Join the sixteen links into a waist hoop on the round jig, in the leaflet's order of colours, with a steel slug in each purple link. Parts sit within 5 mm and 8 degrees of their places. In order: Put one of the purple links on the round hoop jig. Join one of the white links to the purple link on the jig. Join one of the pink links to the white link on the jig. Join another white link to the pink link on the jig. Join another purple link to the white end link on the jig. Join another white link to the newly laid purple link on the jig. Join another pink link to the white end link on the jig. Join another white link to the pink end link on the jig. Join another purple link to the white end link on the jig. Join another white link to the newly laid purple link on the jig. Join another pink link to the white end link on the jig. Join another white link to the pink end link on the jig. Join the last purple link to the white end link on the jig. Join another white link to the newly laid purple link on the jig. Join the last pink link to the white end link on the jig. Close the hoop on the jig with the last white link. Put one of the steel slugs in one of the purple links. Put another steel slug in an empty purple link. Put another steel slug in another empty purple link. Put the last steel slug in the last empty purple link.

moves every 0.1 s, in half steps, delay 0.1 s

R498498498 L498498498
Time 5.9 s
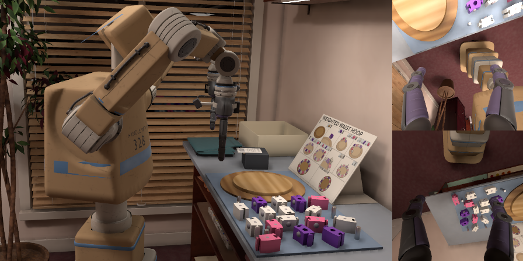C513 R523581532500600500509500600126t500426646i500574647e489504487 L520581619500600500491500400126t500575646i500426647e487506663

B500500502
B500499508
B501499516
B501499523
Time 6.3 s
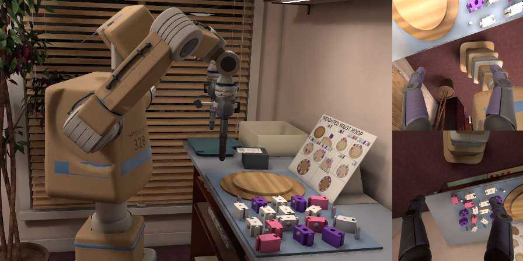C513 R524581533500600500508500600126t500426646i500574647e490504487 L520581621500600500493500400126t500575646i500426647e486506663

L498496498 B501498531
B501497538
B502497546
B502497552
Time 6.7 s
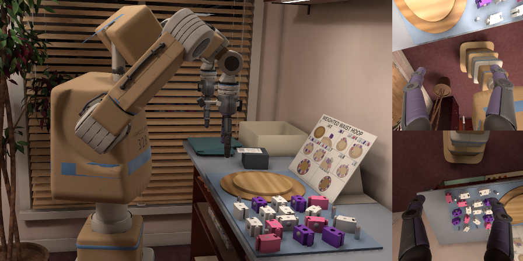C513 R526581540500600500497500600126t500426646i500574647e496504491 L513581627500600500503500400126t500575646i500426647e476506666

B503496558
B503495564
B503495570
B503495574
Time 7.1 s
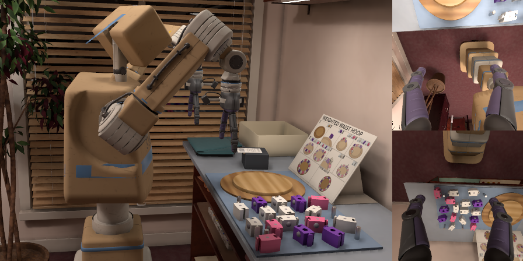C513 R529581554500600499479500598126t500426646i500574647e508504500 L500581637500600500521500402126t500575646i500426647e458506669

B503495577
B503495579
B503495582
B504495581
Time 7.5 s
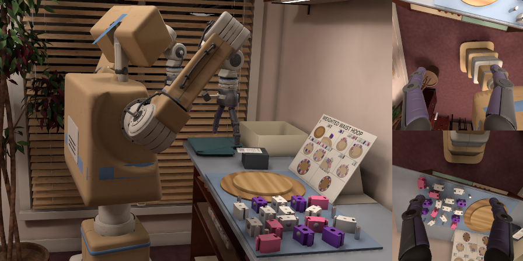C513 R528581573500600499457500590126t500426646i500574647e520504515 L480581647500600500543500410126t500575646i500426647e432506668

B504495583
B503495583
B503494582
B503494580
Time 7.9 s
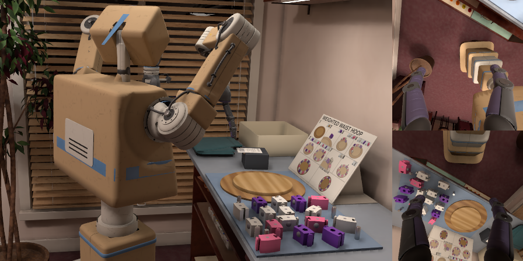C513 R522581592500600499436500577126t500426646i500574647e529504534 L458581652500600500564500424126t500575646i500426647e406506660

B503495576
B503495573
B503495570
B503496565
